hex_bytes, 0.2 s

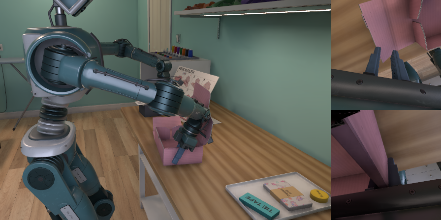R 42 507 932, -44 90 -8, 19 1 -98, 9. L -7 404 1266, -1 99 -11, -34 -11 -94, 22. Base. Camera 530, 0 31 95, 100 -1 0

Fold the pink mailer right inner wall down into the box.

800800800800800800ED07526F27E17B88354F2E80800800800
